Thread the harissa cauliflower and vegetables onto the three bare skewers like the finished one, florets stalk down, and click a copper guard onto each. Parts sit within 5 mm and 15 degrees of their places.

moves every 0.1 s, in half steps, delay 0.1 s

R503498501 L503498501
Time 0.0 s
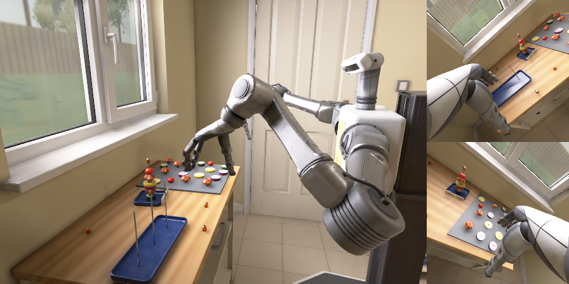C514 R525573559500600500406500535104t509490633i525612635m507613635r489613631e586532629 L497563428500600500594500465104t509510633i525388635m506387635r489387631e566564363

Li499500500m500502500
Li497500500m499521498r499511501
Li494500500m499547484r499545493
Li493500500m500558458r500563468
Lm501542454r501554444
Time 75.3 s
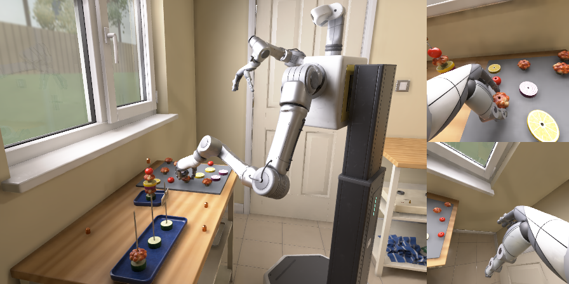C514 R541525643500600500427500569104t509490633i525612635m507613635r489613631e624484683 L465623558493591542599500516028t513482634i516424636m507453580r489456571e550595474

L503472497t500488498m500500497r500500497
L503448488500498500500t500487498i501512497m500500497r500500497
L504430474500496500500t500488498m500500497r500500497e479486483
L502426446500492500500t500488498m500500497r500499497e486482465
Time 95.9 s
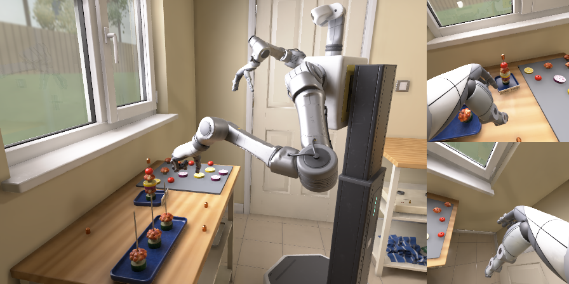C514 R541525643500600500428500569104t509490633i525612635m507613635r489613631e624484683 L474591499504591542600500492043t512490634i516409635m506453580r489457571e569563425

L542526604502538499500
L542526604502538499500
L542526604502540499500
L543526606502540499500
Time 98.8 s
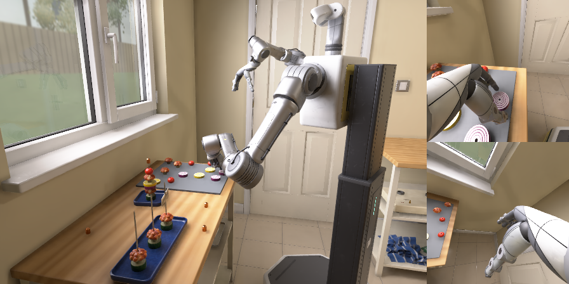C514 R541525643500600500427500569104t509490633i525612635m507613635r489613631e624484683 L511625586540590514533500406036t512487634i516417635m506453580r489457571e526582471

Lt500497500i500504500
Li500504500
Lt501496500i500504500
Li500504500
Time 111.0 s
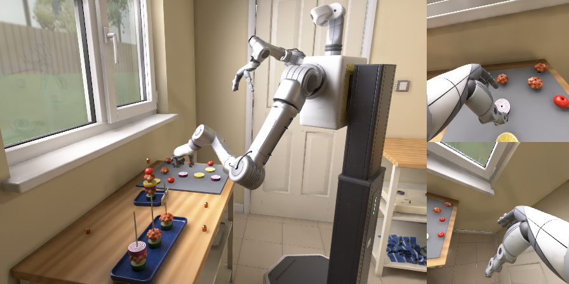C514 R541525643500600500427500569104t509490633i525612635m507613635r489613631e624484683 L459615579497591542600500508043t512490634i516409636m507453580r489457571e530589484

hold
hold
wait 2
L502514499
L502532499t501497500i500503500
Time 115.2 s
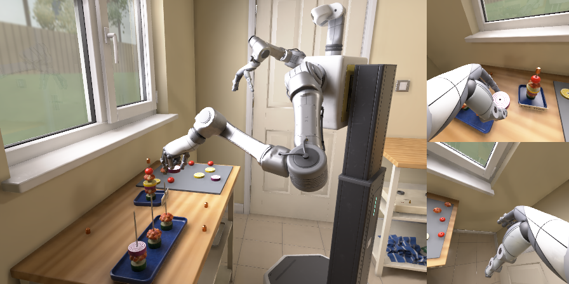C514 R541525643500600500427500569104t509490633i525612635m507613635r489613631e624484683 L462583484482590538590500544028t513482634i517425635m507451568r489453561e563563426

L508476385500486500500t499488498
L508480385498484501500t499488498
L508484385498484501500t499487498
L508490387498484501500t499487498
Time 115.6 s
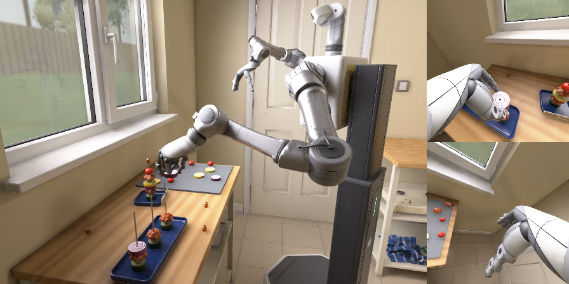C514 R541525643500600500427500569104t509490633i525612635m507613635r489613631e624484683 L462579460478590536585500552028t513482634i517426635m507451568r489453561e574556420

L508498391500484500500t499487498e534480489
L508506405500484500500t499487498e527486492
L506508430498486501500t499487498
L505506456498490501500t499487498
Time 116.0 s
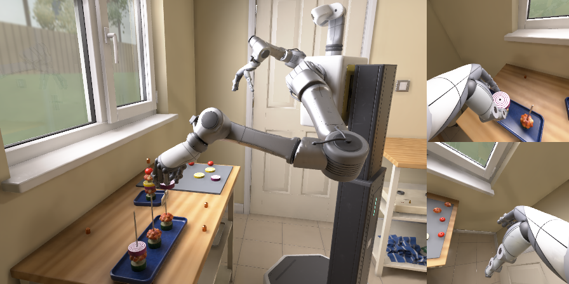C514 R541525643500600500427500569104t509490633i525612635m507613635r489613631e624484683 L463579439475590534579499561028t513482634i517425635m507451568r489453561e581552417

L504504479t499487498
Lt499491499i501507499
Lt498494499i500504499m500500501r500501501
Lt498494499m500501503r500501502
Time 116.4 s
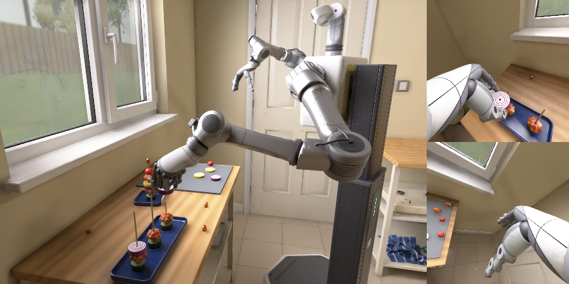C514 R540525643500600500427500569104t509490633i525612635m507613635r489613631e624484683 L463580435474591533578500563028t513482634i517425635m507451568r489453561e583552417

Lt498494499i500505499
Lt499494499i501507499m500501503r500501502
Lt499492499i501508499m500500501
Lt498491499i501509499m500500499r500500499
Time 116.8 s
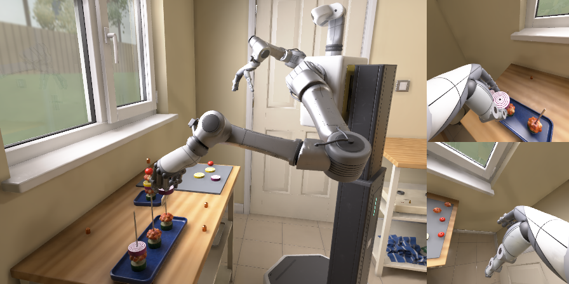C514 R541525643500600500427500569104t509490633i525612635m507613635r489613631e624484683 L463580435474591533577500563028t513483634i516424635m507452571r489455563e583552418

Lt499489499i501510498r500499498
L494496501t499488498i502511497m500499498
L481498502t498491499i501508498m500499498r500499499
L467498504t498494499i500505499m500499500
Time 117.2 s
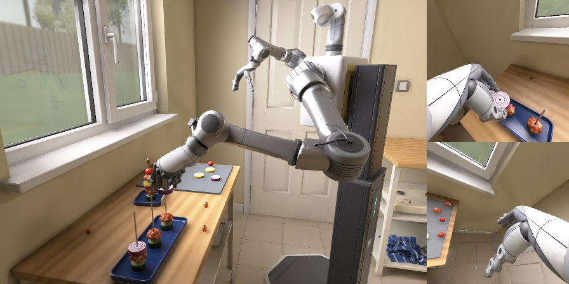C514 R541525643500600500427500569104t509490633i525612635m507613635r489613631e624484683 L462580435473591533578500563028t513482634i517425635m507452569r489454561e582552417

L459500505t498493499i500505499m500501502r500501501
L460498505t499492499i501507499m500501502
L467500504t498491499i501508499
L481504502t498490498i501510498m500500498r500499499
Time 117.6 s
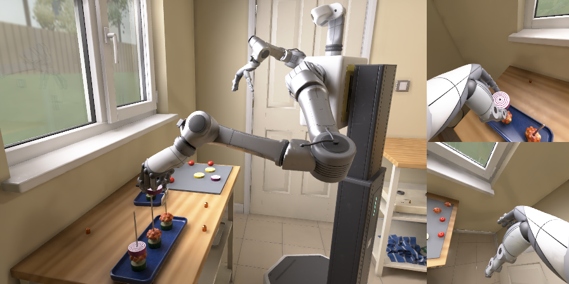C514 R540525643500600500427500569104t509490633i525612635m507613635r489613631e624484683 L454581436474591533578499563028t513482634i517425635m507452571r489455562e574553418

L495508502t498488498i501511497m500499498
L503512501t498492499i501507498
L504518500t498494499i501505499m500500501r500500501
L503536501t498493499i501506499
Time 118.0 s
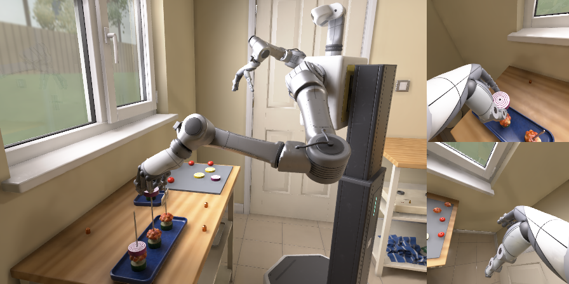C514 R541525643500600500427500569104t509490633i525612635m507613635r489613631e624484683 L452583437474591533577500563028t513482634i516425635m507451569r489454561e572554419

L503556501t498491499i501507499
L502576499t498490499i501509499e506538524
L504590498t498489499i501510498m500500499r500500499e509542529
L503586501t498488498i501512497m500500498e505542531
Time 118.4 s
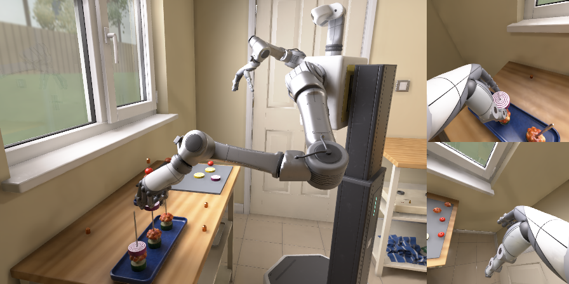C514 R540525643500600500427500569104t509490633i525612635m507613635r489613631e624484683 L452596437474591533578499563028t513482634i517425636m507452570r489454562e573560422

L504574500t498488498r500500498e503538527
L503554501t498487498e501528522
L504536500t498489498i501510498m500499499e500520515
L503520501t498487498i502511498e498512510
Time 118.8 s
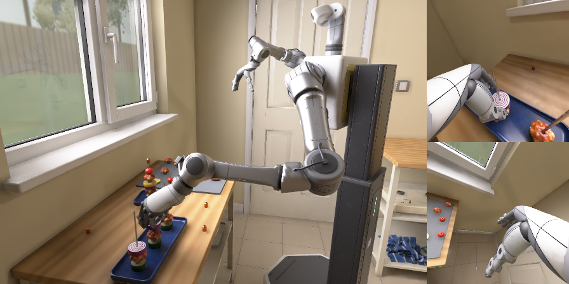C514 R540525643500600500427500569104t509490633i525612635m507613635r489613631e624484683 L452610437474591533578500563027t513482634i516426635m507452568r489454560e574567427

L503512501t498487498
Lt498490499i502510498
Lt497494499i500506499m500500501
Lt498495499i500505499m500501502r500500502
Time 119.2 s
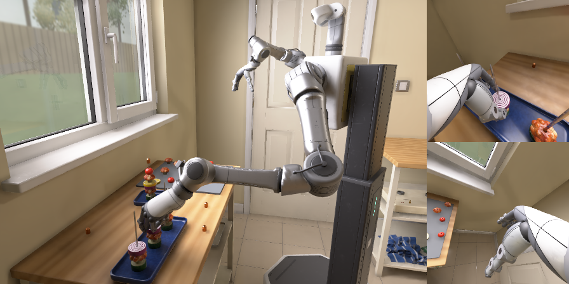C514 R541525643500600500427500569104t509490633i525612635m507613635r489613631e624484683 L452613437474591533578500563028t513482634i517425635m507451567r489454560e574569429

Lt498495499m500501503r500501503
Lt498496499i500504499r500501502
L502498499t499498500i500502500m500500499r500500499
L504500498t500500501i501500500m500499498r500499498
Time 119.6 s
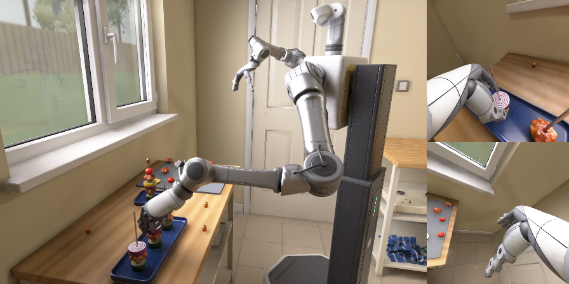C514 R540525643500600500427500569104t509490633i525612635m507613635r489613631e624484683 L452613437474591533577500563028t513483634i516424635m507452570r489455563e574569429

L504498498t500501500i501500500r500499498
L504492498i500499500
L503480501t500501500
L503468501t500502500i500497500
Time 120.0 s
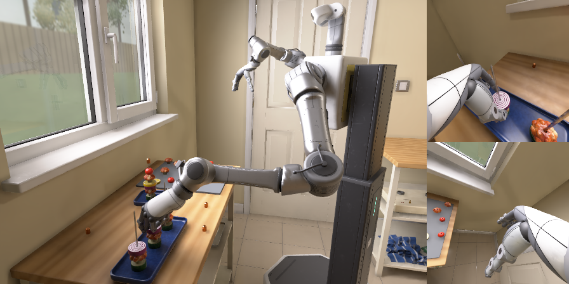C514 R541525643500600500428500569104t509490633i525612635m507613635r489613631e624484683 L452613436474591533577500563031t513484634i517423636m507451568r489454560e574568429

L503442501t499505500i500492500m500501503r500501503
L502420499t499507500i500487500m500501506r500501506
L503398501t499507500i500488500m500500506r500501506
L503392503t500504500m500500506r500501506e488444464
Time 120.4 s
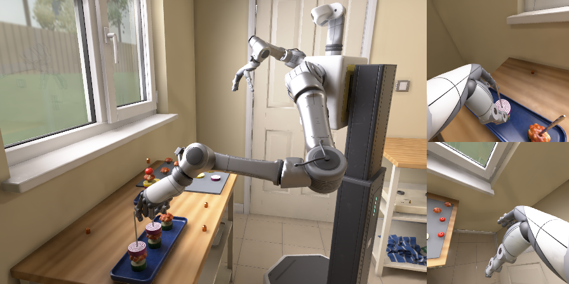C514 R540525643500600500427500569104t509490633i525612635m507613635r489613631e624484683 L452600436473591533577500563041t512490634i517413636m507452572r489455564e574564425

L508396518500508500500t500501500m500501506r500501505e491442465
L515414537500516500500t500498500r500501504e493448470
L520444555500526500500m500501503e501460478
L524472564500534500500e505468482
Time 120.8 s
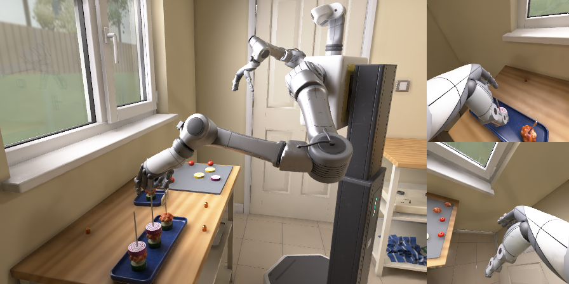C514 R541525643500600500427500569104t509490633i525612635m507613635r489613631e624484683 L454581441476591534582500558045t512491634i517408636m507453579r489456570e573553419

L524492564500538500500t500499500e507472486
L523502562502540499500
L525510566502540499500
L527514575502540499500
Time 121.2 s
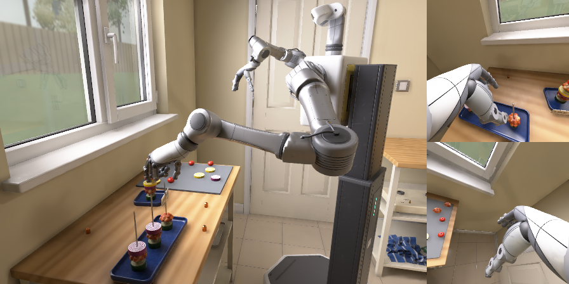C514 R541525643500600500428500569104t509490633i525612635m507613635r489613631e624484683 L458580455486591539594500535043t512490634i517408636m507453580r489456571e574547415

L533518588501538502500
L537524597501538502500
L539526601502536499500
L537528602502534499500
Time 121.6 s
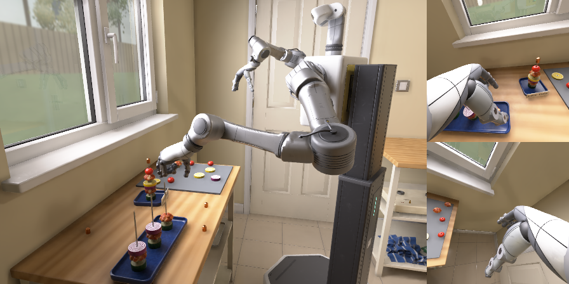C514 R541525643500600500427500569104t509490633i525612635m507613635r489613631e624484683 L465584473496591541600500508043t512490634i517408636m507453580r489456571e574546415

L538528604502530499500
L538530604502528499500
L537530602500528500500
L537530602501528502500
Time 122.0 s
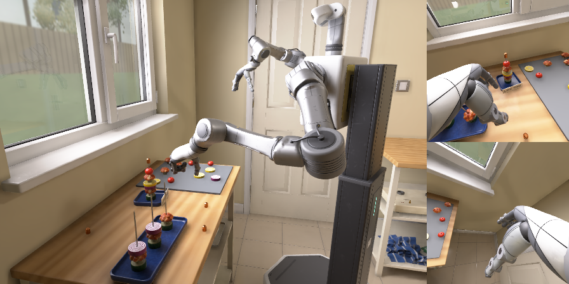C514 R540525643500600500428500569104t509490633i525612635m507613635r489613631e624484683 L473591494506591542599499488043t512490634i517408636m507453580r489456571e569550417

L538530604502530499500
L538530604502534499500
L537530602500538500500
L536530600500540500500
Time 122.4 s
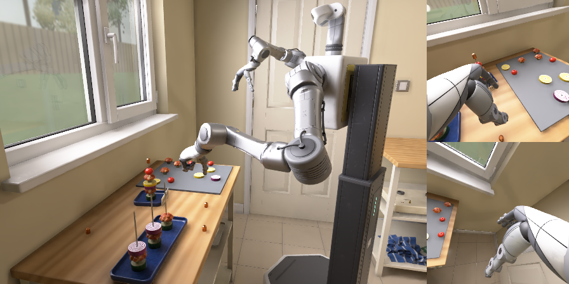C514 R541525643500600500428500569104t509490633i525612635m507613635r489613631e624484683 L481597515515591539594500466043t512490634i517408636m507453580r489456571e561556422

L536532600502540499500
L537532602502538499500
L538530604502538499500
L537528602501540502500
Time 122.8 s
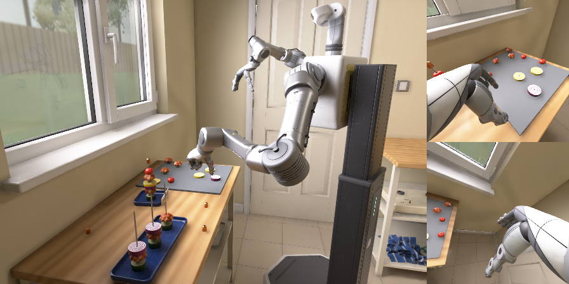C514 R540525643500600500427500569104t509490633i525612635m507613635r489613631e624484683 L489604535525591534581499441043t512490634i517408636m507453580r489456571e549560428

L535530603501540502500
L535530603502538499500
L534528596502536499500
L531524585502532499500
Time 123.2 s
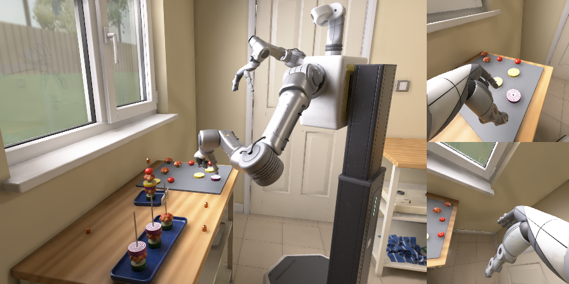C514 R540525643500600500428500569104t509490633i525612635m507613635r489613631e624484683 L497611556533591526562500421043t512490634i517408636m507453580r489456571e534565440

L523516562500524500500
L515510539500514500500
L508504518501506502500
hold
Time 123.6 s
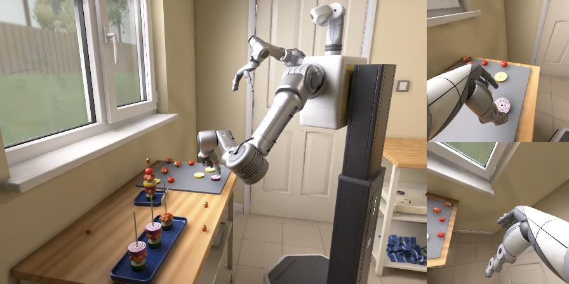C514 R540525643500600500427500569104t509490633i525612635m507613635r489613631e624484683 L501615567537591520549499413043t512490634i517408636m507453580r489456571e526568451

hold
hold
hold
L500514500t500499500i499502500
L502532499t500498500i499504500
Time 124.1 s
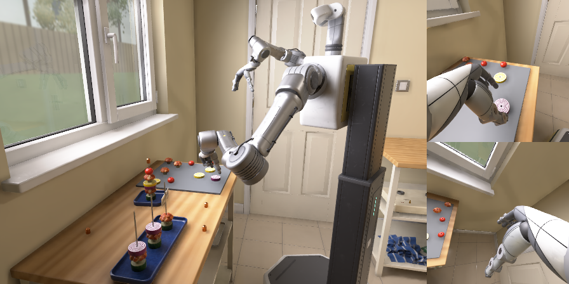C514 R541525643500600500427500569104t509490633i525612635m507613635r489613631e624484683 L501615567537591521549500413043t512490634i517408636m507453580r489456571e526569451

L502542499
L503542501t500498500i500504500
L502534499500500500500t500498500i500504500
L502524499i500505500
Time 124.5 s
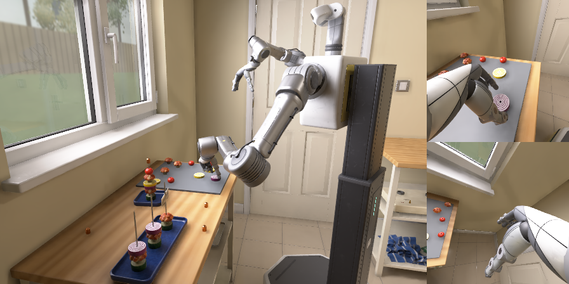C514 R541525643500600500428500569104t509490633i525612635m507613635r489613631e624484683 L501622567537591521549500413040t512489634i516412636m507453580r489456571e527571453

L502512499t500498500i500506500
Lt500498500i500506500
Lt500497500i500507500
Li500507500
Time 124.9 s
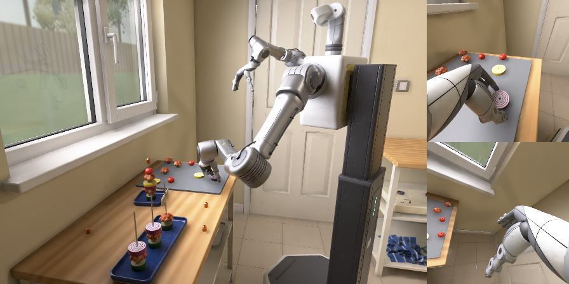C514 R541525643500600500427500569104t509490633i525612635m507613635r489613631e624484683 L501626567537591521549500413035t512487634i516419636m507453580r489456571e528572453

Lt500497500i500507500
Lt500496500i500507500
Lt501495500i501507500
Li501507500
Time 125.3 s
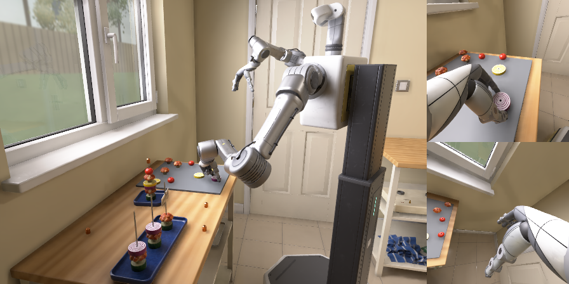C514 R541525643500600500427500569104t509490633i525612635m507613635r489613631e624484683 L501626567537591521549500413031t512487634i516427636m507453580r489456571e528572453

Li500505499
L503498501t501491499i501508497m500500498r500500499
L503488501t501486498i501512496m500500496r500500497
L502472499t501486498
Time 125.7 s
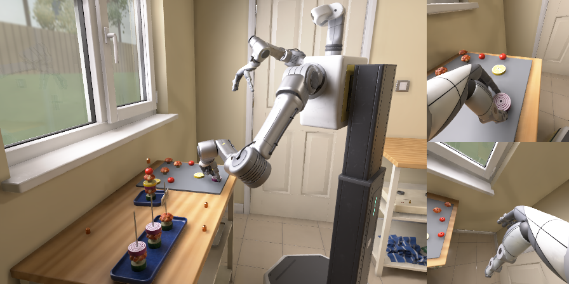C514 R541525643500600500427500569104t509490633i525612635m507613635r489613631e624484683 L501626567537591520549500413029t512487634i516430636m507453580r489456571e528572453

L500450489500496500500t501491499i501508498m500500497r500500497
L497434475500490500500t500495500i501505499m500500497r500500497
L490430448500480500500t500494500m500500497r500500497
L483438424500470500500t500493499i501507498m500500497r500499497e544474436
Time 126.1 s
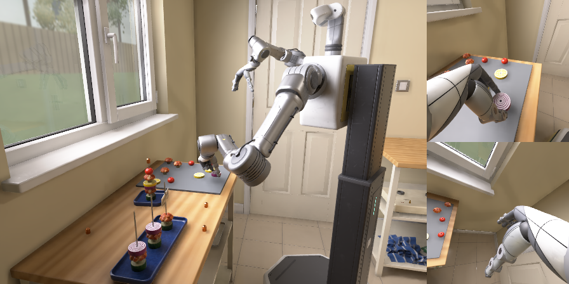C514 R540525643500600500427500569104t509490633i525612635m507613635r489613631e624484683 L500617565536591522552500414028t513485634i516430635m507453575r489456567e527569450

L477450405500464500500t501491499i501508498m500500497r500499497
L476458399500462500500t501490499i501509498m500500497r500499497
L475460395500462500500t501488499i501510497m500500497r500499497
L475462395500462500500t501487499i502511497m500499497
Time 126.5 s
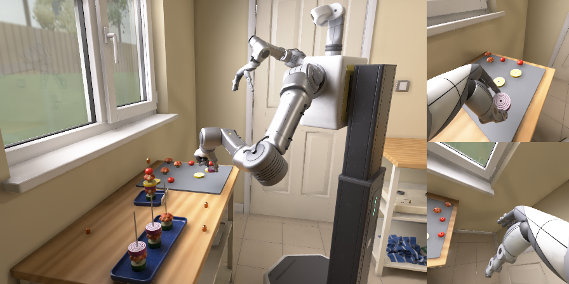C514 R541525643500600500427500569104t509490633i525612635m507613635r489613631e624484683 L495606548530591530570500429028t513485634i517430635m507453571r489455563e538563436

L474464398500460500500t501487499r500499498
L476464397500460500500t501488499
L475464395498462501500t501488499i501511497m500499499
L475462395498466501500
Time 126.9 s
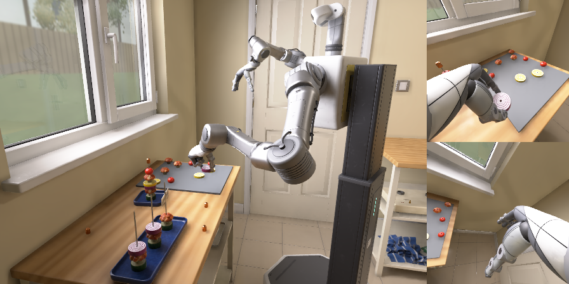C514 R541525643500600500427500569104t509490633i525612635m507613635r489613631e624484683 L489599527521590538587500451027t513485634i517430635m507452568r489454560e554556424

L474462393498468501500
L474464393500470500500
L474466393499468498500
L474466393499466498500
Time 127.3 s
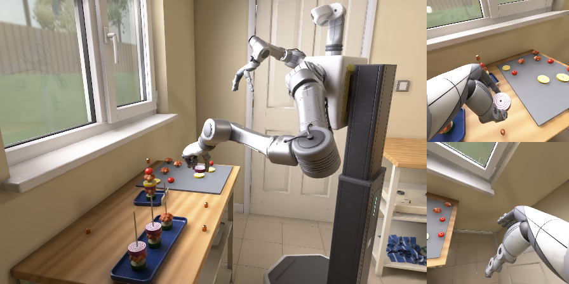C514 R541525643500600500427500569104t509490633i525612635m507613635r489613631e624484683 L483591506512590541596500471028t513485634i517430635m507451568r489454560e566548417

L473468391498464501500
L473470391498462501500
L476472397498462501500
L477476401500460500500
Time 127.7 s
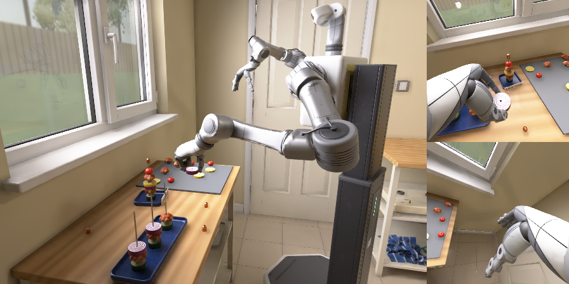C514 R541525643500600500427500569104t509490633i525612635m507613635r489613631e624484683 L476585485502590543600500495028t513485634i517430635m507451568r489454560e576544414

L479482409500460500500
L481486419498460501500
L484490430498462501500
L490494443498466501500
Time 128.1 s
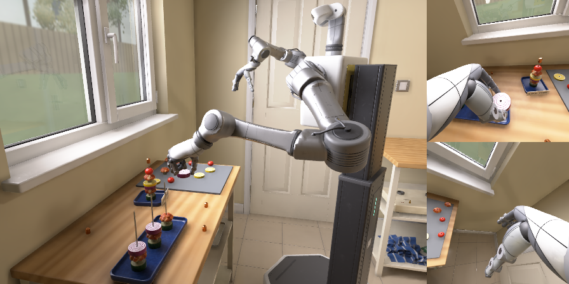C514 R541525643500600500427500569104t509490633i525612635m507613635r489613631e624484683 L471581466491590542597499523028t513485634i517430635m507451568r489454560e581545414

L494498461498474501500
L496498477500484500500
L500498489500492500500t501492499i501507498
Lt501495500i500504499m500501501r500500501
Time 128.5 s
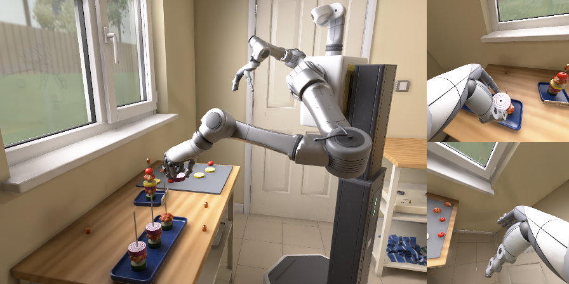C514 R541525643500600500427500569104t509490633i525612635m507613635r489613631e624484683 L468580457483590539592500540028t513485634i517430635m507451568r489454560e583549416

Lm500501503r500501502
Lr500501503
Lm500500503
hold
